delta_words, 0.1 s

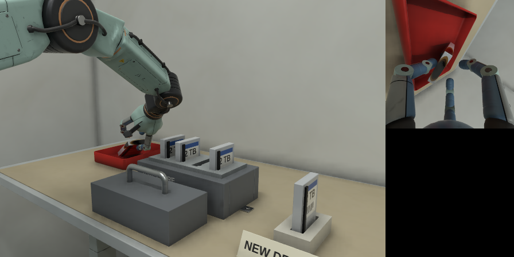R -179 211 995, -45 62 65, -35 -78 51, 48, tips 0 -37 146, 25 15 146, -25 15 146. Camera 290, 0 18 98, 100 0 0

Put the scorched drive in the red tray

R right 3 near 5 close 2t500503500i500500500m500500500
